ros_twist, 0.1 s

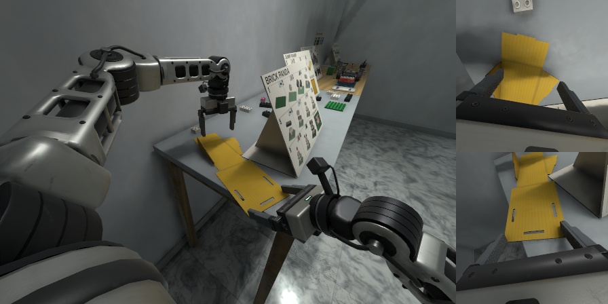R 374 127 18, 21 79 -58, 97 -25 0, 110. L 521 420 56, -4 1 -100, 92 -38 -4, 110. Base. Head 38 36. Camera 109 53 345, 64 50 -58, 61 -79 0

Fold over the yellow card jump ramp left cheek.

right_twist: {linear: {x: 0.000, y: 0.000, z: 0.000}, angular: {x: 0.00, y: 0.00, z: 0.00}}
right_gripper: {position: 0.110}
left_twist: {linear: {x: -0.001, y: -0.002, z: -0.015}, angular: {x: 0.00, y: 0.00, z: 0.00}}
left_gripper: {position: 0.110}
cmd_vel: {linear: {x: 0.000, y: 0.000}, angular: {z: 0.00}}
head: {pan: 0.00, tilt: 0.00}
